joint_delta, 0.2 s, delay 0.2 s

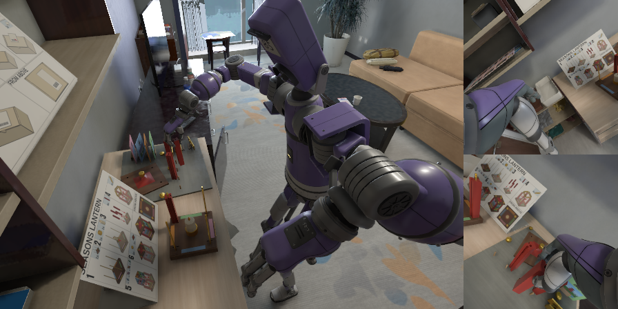R joints 108 74 -110 106 73 -41 24, 485 -319 184, -1 0 -100, 96 28 -1, 18, tips 15 30 124, 24 62 125, 7 63 125, -10 42 56. L joints 86 108 -39 103 103 -86 2, 300 500 463, 0 0 -100, -100 0 0, 96, tips 15 12 123, 21 -106 124, 4 -106 125, -13 -107 122. Torso joints 517. Base. Camera 414 689 893, -15 -76 -63, -97 23 -4

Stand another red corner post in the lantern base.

R528489515543541468453485t503525490i498487496m499488495r500500500 L500500499500500500500500
